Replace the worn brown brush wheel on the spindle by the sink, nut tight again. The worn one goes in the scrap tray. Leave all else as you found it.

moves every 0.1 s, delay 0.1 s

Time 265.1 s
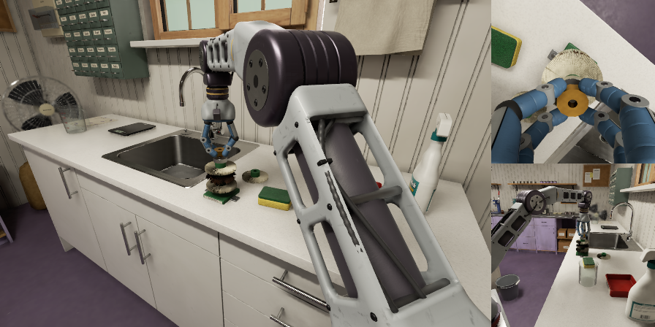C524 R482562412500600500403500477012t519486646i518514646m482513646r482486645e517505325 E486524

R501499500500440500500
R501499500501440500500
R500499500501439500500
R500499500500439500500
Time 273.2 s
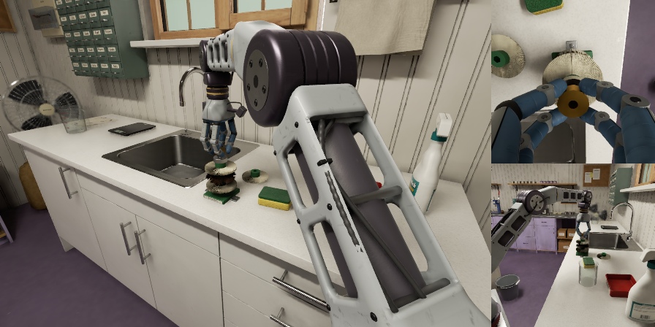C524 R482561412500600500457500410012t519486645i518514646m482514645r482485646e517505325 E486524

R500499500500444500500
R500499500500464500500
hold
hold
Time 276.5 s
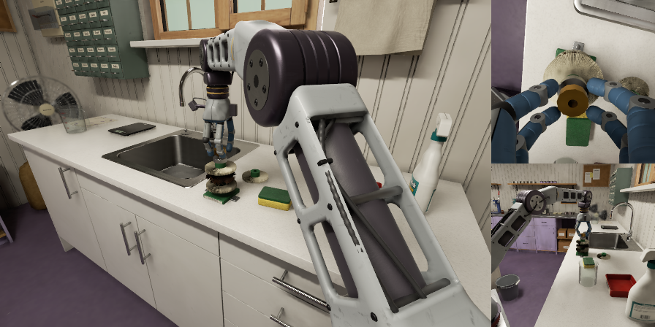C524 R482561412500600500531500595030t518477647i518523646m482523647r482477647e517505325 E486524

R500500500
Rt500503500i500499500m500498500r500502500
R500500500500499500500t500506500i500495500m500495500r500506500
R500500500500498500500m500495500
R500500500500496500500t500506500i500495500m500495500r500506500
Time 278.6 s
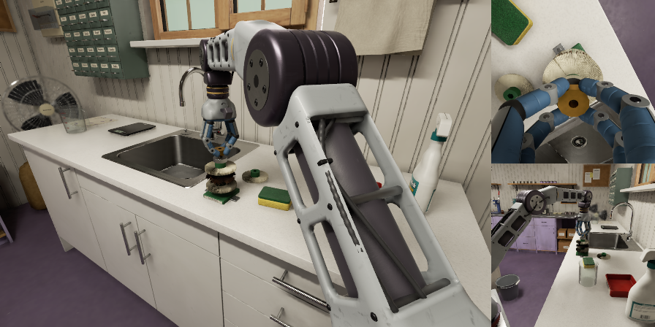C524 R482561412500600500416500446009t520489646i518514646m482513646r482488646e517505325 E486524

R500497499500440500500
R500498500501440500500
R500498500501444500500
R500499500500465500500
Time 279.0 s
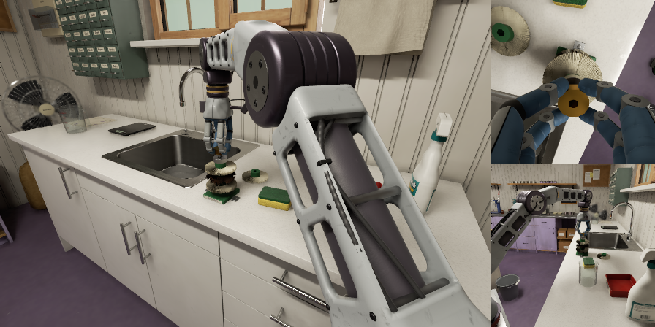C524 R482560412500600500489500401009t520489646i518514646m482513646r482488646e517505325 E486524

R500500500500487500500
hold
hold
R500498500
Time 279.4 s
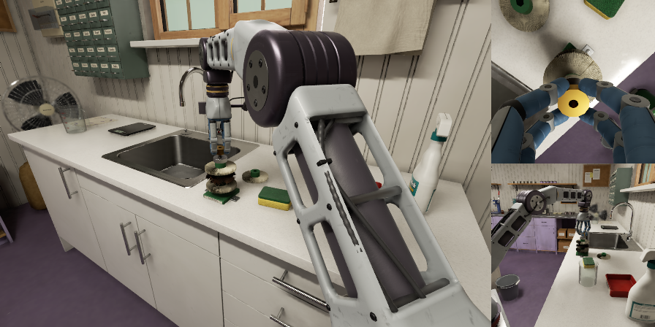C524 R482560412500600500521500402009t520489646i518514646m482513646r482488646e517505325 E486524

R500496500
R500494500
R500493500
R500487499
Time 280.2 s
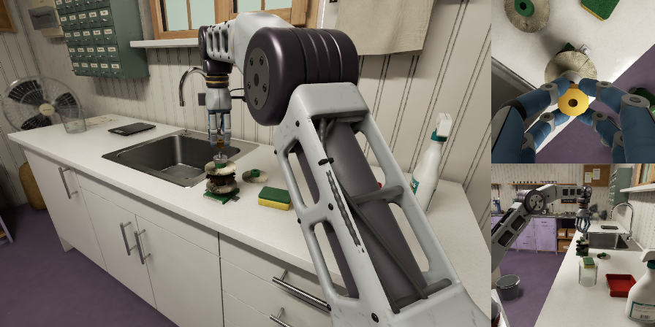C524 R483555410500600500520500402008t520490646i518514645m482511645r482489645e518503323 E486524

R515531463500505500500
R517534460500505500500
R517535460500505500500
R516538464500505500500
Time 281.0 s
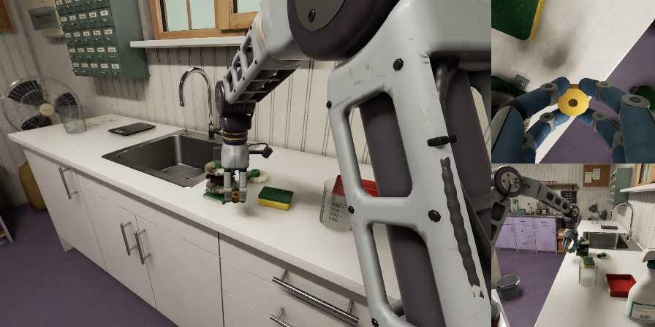C524 R495585383500600500506500400008t520490646i518514645m482511645r482489645e527486302 E486524

R500521500
R500510500
hold
hold
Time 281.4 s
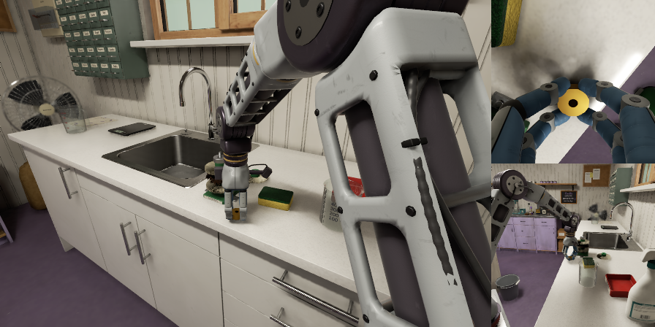C524 R495595382500600500504500400008t520490645i518514645m482511645r482489645e526488305 E486524

hold
R500500500t499508496i500486494m500487494r500513494
R500499500t499497499i500498498m500500498r500501498
Rt499484501i500512501m500514501r500486501
Rt498481501i500517501m500519501r500482501
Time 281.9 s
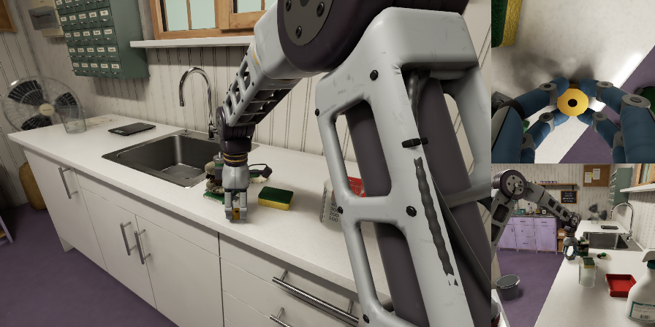C524 R495595382501600500504500400011t521487645i518514645m482512645r482487645e526488305 E486524

Rt498482501i500517501m500520502r500481501
R500497500500501500500t499492501i500509501m500511501r500490501
R500486500500504500500t499498500m500504500
R499473501500508500500t500501500r500500501
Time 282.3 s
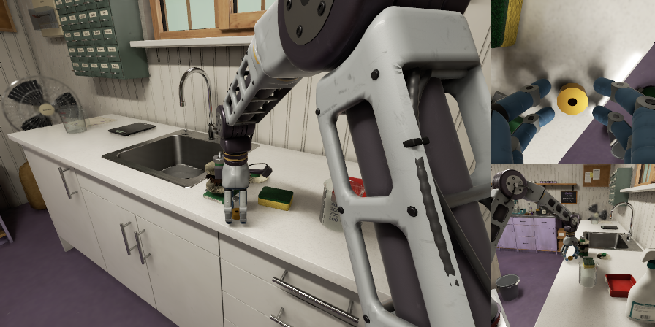C524 R495594382501600500502500400047t519468647i518531647m482531647r482469646e526488305 E486524

R498460505500513500500i500499500m500499500r500501500
R496454510499517500500
R493456517500518501500
R490463523500519500500
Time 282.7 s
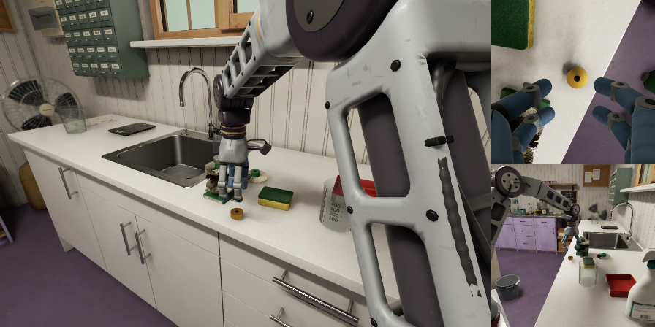C524 R494577386500600500482500402046t519469647i518531647m482531646r482469647e527486302 E486524

R488468529499519500500
R486472532499519500500
R486475534500519500500
R485476533500519500500
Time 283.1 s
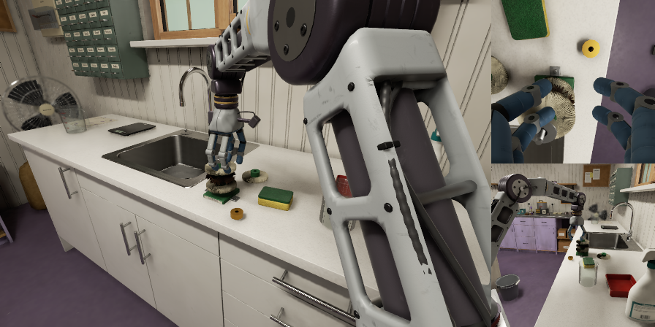C524 R488563398500600499454500411045t519469647i518531647m482531646r482469647e524491309 E486524

R486478531500517500500
R488483528500515500500
R492497519500510500500
R496509511500506500500
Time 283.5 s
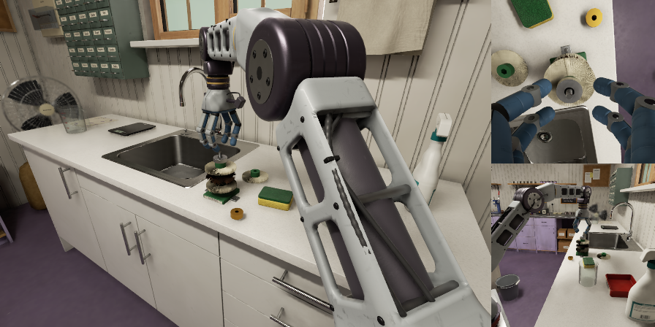C524 R482555410500600499434500425045t519469647i518531647m482531646r482469647e518502323 E486524

R499509504
hold
hold
hold
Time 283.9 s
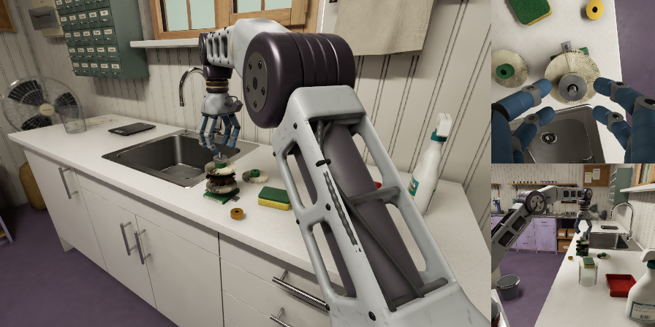C524 R482558412500600499432500427045t519469647i518531647m482531646r482469647e517505325 E486524

hold
hold
hold
R500501500
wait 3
R500509500t500503500i500496500m500497500r500504500
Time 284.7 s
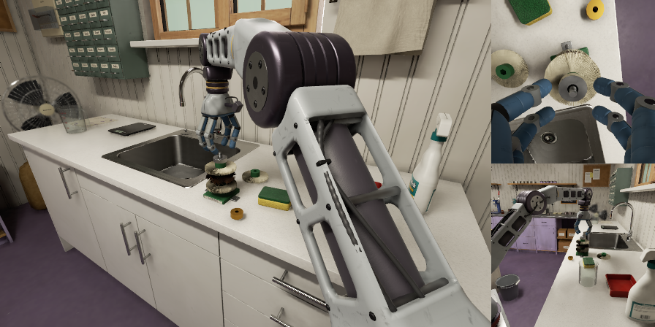C524 R482558412500600500432500427045t519469647i518531647m482531646r482469647e517505325 E486524

R500518500t500505500i500495500m500495500r500505500
R500521500t500505500i500495500r500505500
R500518500t500505500i500495500m500495500r500505500
R500511501t500505500i500495500m500495500r500505500
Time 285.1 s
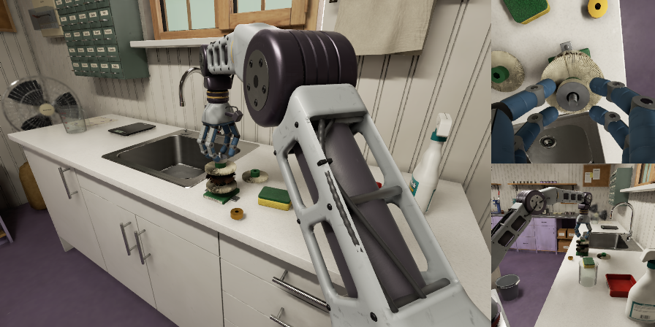C524 R482565412500600499432500427036t519474647i518526647m482526646r482474647e517505325 E486524

R500504500t500505500i500495500m500495500r500505500
R500500500t500505500i500495500m500495500r500505500
Rt500505500i500495500m500495500r500505500
Rt500501500i500499500m500495500r500501500
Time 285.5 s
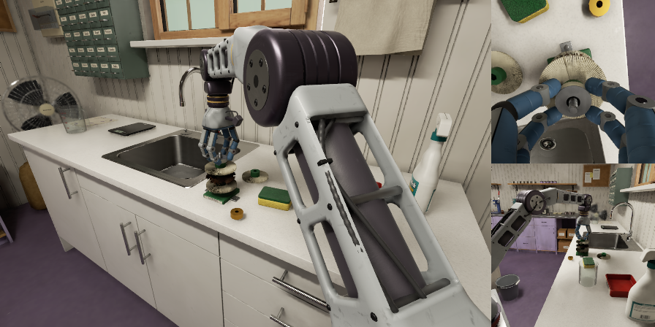C524 R482567412500600500432500427025t519480647i518521647m482521647r482479647e517505325 E486524

Rt500504498i500492497m500493497r500507497
Rt500510496i500484494m500486495r500515494
Rt500514494i500479491m500481492r500521491
Rt499511496i500484494m500485495r500517494
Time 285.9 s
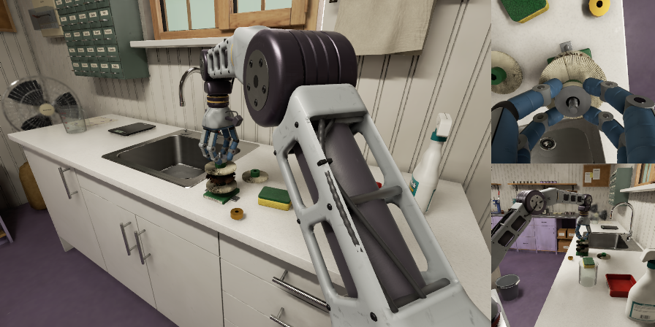C524 R482567412500600500432500427021t519482646i518518646m482518646r482481646e517505325 E486524

hold
R500498500
R500494500i500484494m500485494
R500484500
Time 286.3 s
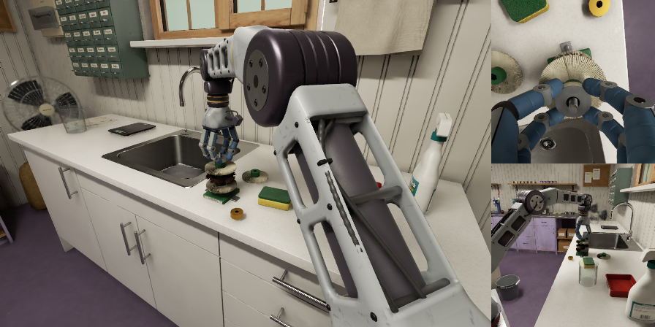C524 R482566412500600499432500427020t519482646i518518646m482518646r482482646e517505325 E486524

R500476499t499511496i500483494m500484494r500517494
R503475496
R507481491t499512495i500482493m500483493r500518493
R515496481
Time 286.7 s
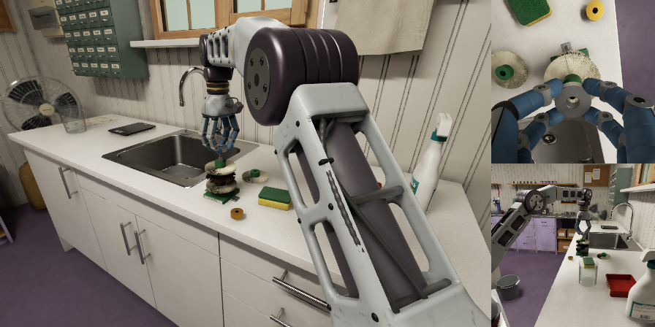C524 R483557411500600500432500427020t519482646i518518646m482518646r482482646e517504324 E486524

R522511471
R527519464
R529522462
R530522461
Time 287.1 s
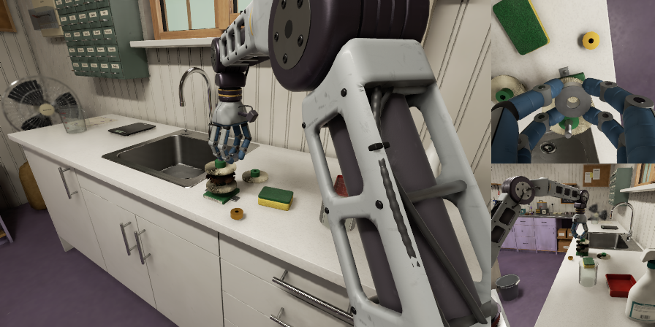C524 R493562398500600500432500427020t519482646i518518646m482518646r482482646e524493312 E486524

R530522461
R529522461500500500500
R528524463
R524531469
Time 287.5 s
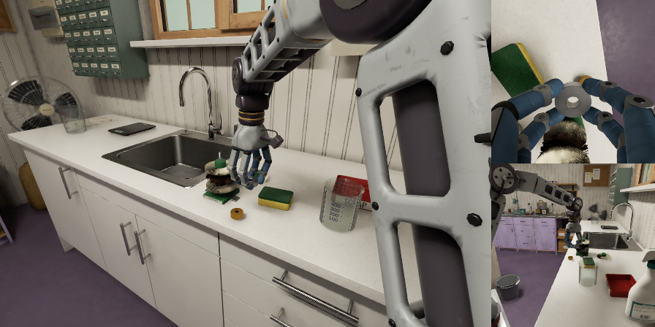C524 R506572382500600500432500427020t519482646i518518646m482518646r482482646e532483297 E486524

R519539476
R511544487
R504543495
R500534499
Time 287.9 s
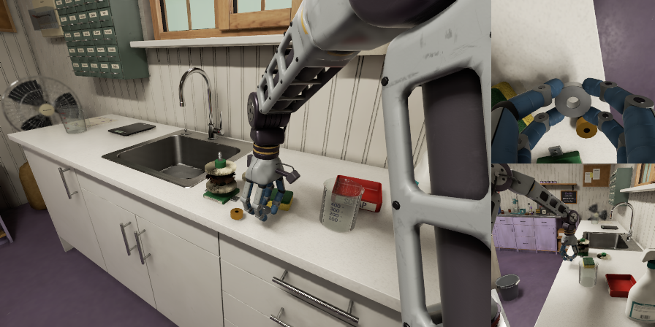C524 R513589374500600500432500427020t519482646i518518646m482518646r482482646e535481293 E486524

R500520500
R500508501
R500502500
hold
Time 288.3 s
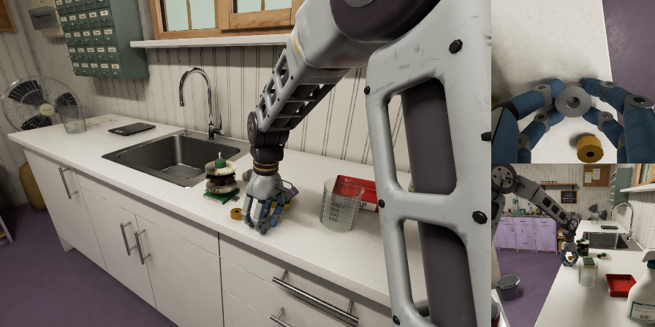C524 R513597373500600500432500426019t519482645i518518646m482518646r482482646e534483297 E486524

hold
Rt500506498i500491497m500491497r500509497
R500500500t500499500i500499500m500499500r500501500
Ri500501500m500501500r500499500
hold
Rt500499500i500501500m500501500r500499500
R500498500
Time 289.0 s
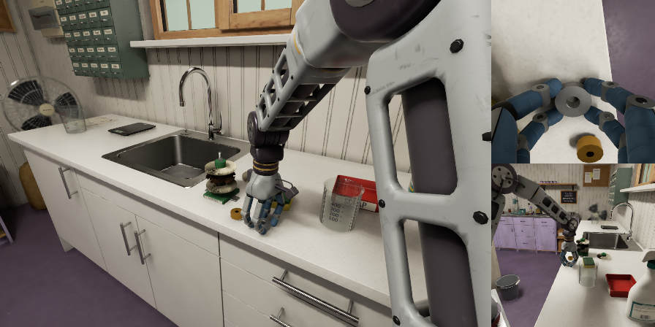C524 R513597373500600500432500426023t519481646i518520646m482520646r482480646e534483297 E486524

R499487500t500495500i500505500m500505500r500495500
R498473502t499493500i500507500m500507500r500493500
R493461509
R487456517i500503500m500503500r500497500
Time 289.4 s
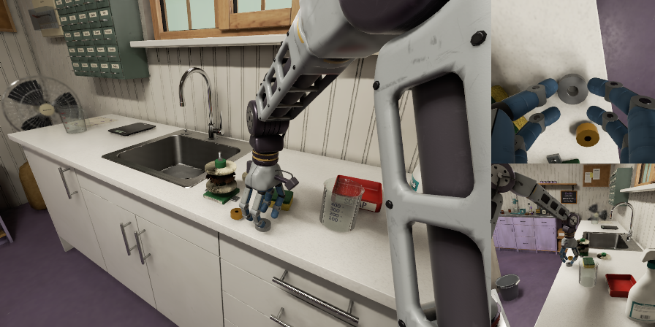C524 R512589374500600500432500427034t519475646i518525646m482525646r482475646e534482295 E486524

R479462527
R474470535
R470476539
R469477540
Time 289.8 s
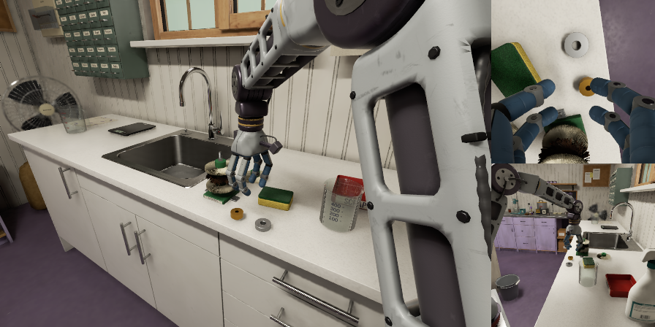C524 R502573386500600500432500427038t518473646i518527646m482527646r482473646e531484299 E486524

R469478541
R469478540t500500501
R471480538
R475483534
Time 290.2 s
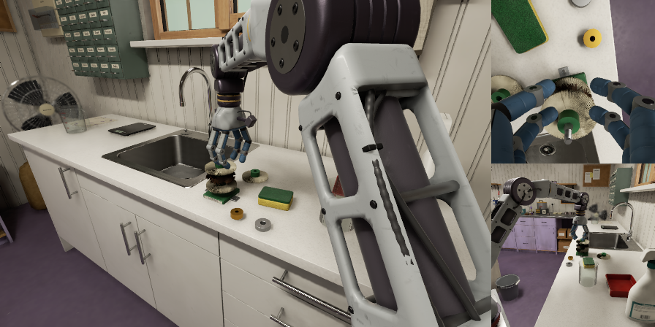C524 R489563403500600500432500427038t518473646i518527646m482527646r482473646e523494313 E486524

R482493523
R490503513
R496505506
R499503502
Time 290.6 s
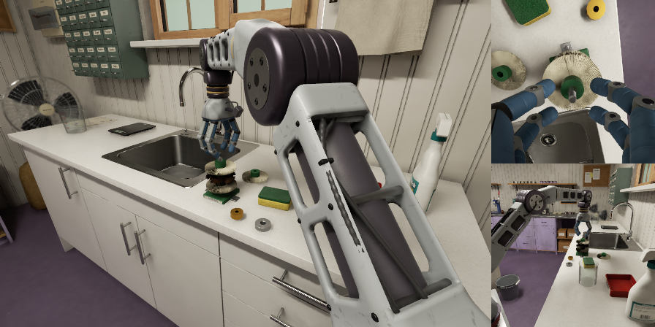C524 R482561412500600500432500427038t518473647i518527646m482527646r482473646e517504324 E486524

hold
hold
R500502500500504500500t500504499i500497500m500497500r500502500
R500505500500509500500t500506499i500496500m500496500r500504500
R500508500500514500500t500505500i500496500m500496500
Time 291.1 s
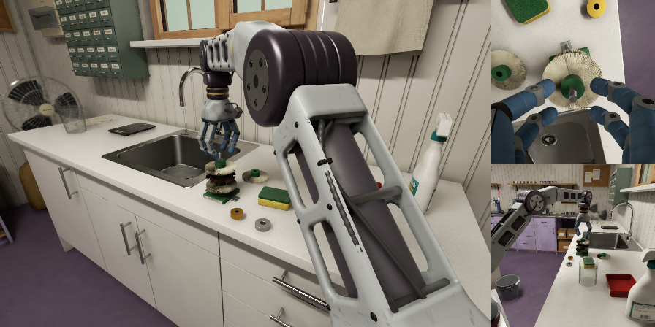C524 R482562412500600500430500428037t518474647i518527646m482526646r482473646e517505325 E486524

R500510500500516500500t500504500i500496500m500496500r500504500
R500509500500516500500t500504500i500496500m500496500r500504500
R500509500500514500500t500504500i500496500m500496500r500504500
R500512500500509500500t500504500i500496500m500496500r500504500
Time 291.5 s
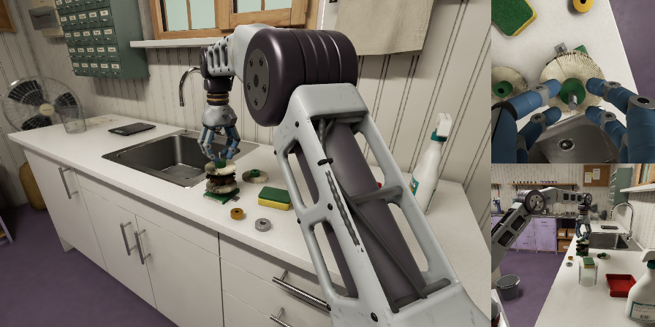C524 R482566412500600500416500445025t518480646i518522646m482521646r482478646e517505325 E486524

R500515500500505500500t500504500i500496500m500496500r500504500
R500510500t500504500i500496500m500496500r500504500
Rt500504500i500496500m500496500r500504500
Rt500504500i500496500m500496500r500504500
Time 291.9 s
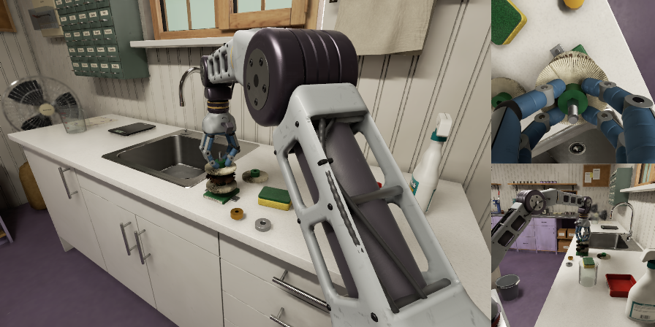C524 R482570412500600500411500453015t518485646i518517646m482517646r482483646e517505324 E486524

Rt500504500i500496500m500496500r500504500
Rt500504500i500496500m500496500r500504500
Rt500499500i500496500m500496500r500504500
Ri500496500m500501500r500504500
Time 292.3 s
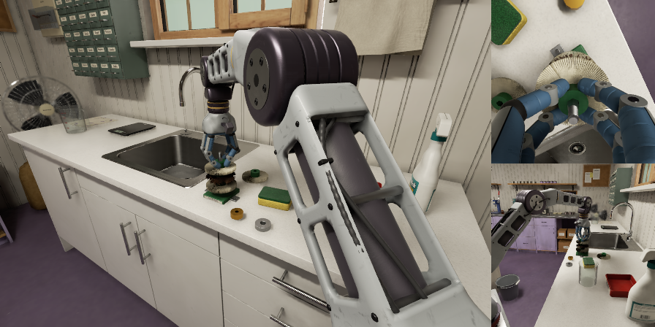C524 R482570412500600500412500453007t518489647i518513646m482513646r482487646e517504324 E486524

Rt500503499i500498499m500497499r500502499
R500500500500497500500t500508497i500493496m500491496r500508496
R500500500500495500500t500510497i500489495m500488495r500511495
R500498500
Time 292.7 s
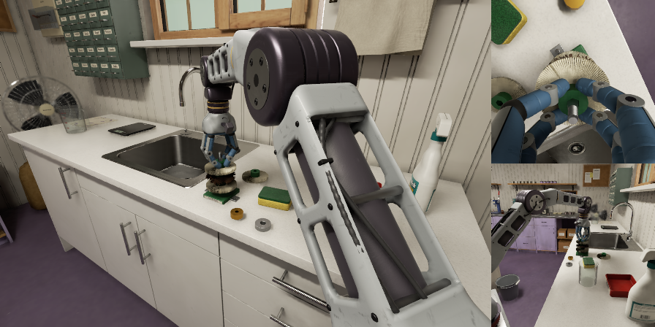C524 R482570412500600500412500452004t518490646i518510646m482511646r482489646e517504324 E486524

R500494500i500491496
R500484500
R500473500
R500464500
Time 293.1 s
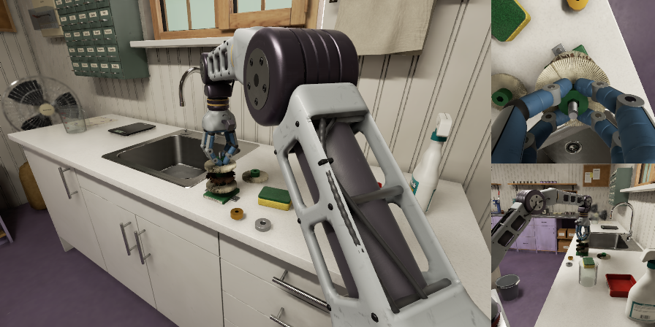C524 R482567412500600500414500449001t519492646i518509645m482510645r482491645e517504324 E486524

R502462501
R512474504500498500500
R524491508500497500500
R538501513500496500500t500508496i500489495m500488495r500511495
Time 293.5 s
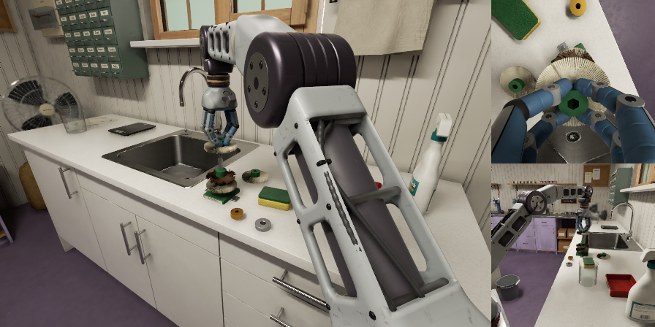C524 R484553413500600500414500449001t519492646i518509645m482510645r482491645e518505326 E486524

R547504516500495500500t500509495i500487494m500487494r500512494
R552506517500494500500t499506497i500491496m500491496r500508496
R553507517500494500500r500508497
R553506518500494500500t499505498
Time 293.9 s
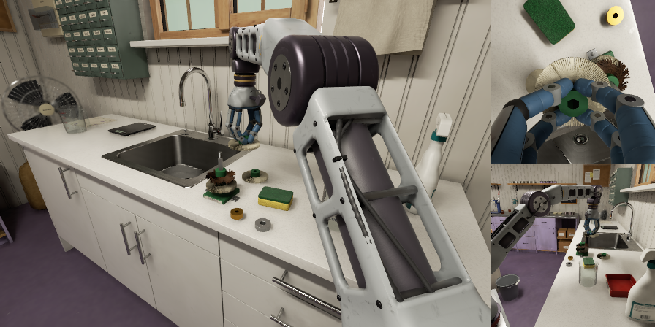C524 R502554419500600500418500443000t519493645i518509645m482509645r482491645e526506329 E486524

R553506518500495499500
R553507517500495499500
R551510517501494500500
R541521514501494500500
